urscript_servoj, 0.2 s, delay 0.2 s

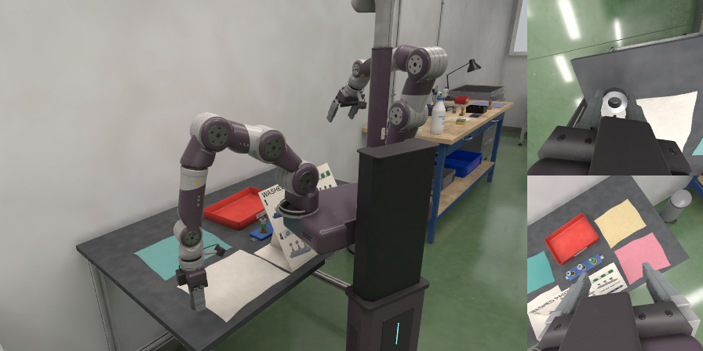R joints 1 -19 -12 134 1 44 -1, 348 -189 469, 54 0 -84, 0 -100 0, 94. L joints 94 42 15 111 -1 13 -2, 36 536 73, 0 -1 -100, 100 0 0, 42. Torso joints 806. Base. Camera -831 721 761, 85 -40 -34, -44 -90 -4
servoj([0.0106, -0.3297, -0.2065, 2.3349, 0.0136, 0.7739, -0.0144]) # right
rq_move(0) # right
servoj([1.6333, 0.7348, 0.2651, 1.9313, -0.0249, 0.2197, -0.0383]) # left
rq_move(142) # left
set_torso([0.806])
set_base([0.000, 0.000, 0.0000])

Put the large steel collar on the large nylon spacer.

servoj([0.0113, -0.3292, -0.2064, 2.3346, 0.0149, 0.7741, -0.0162]) # right
servoj([1.4376, 0.6920, 0.2344, 1.9178, -0.0291, 0.3080, -0.0524]) # left
rq_move(155) # left
set_base([0.000, 0.000, 0.0005])
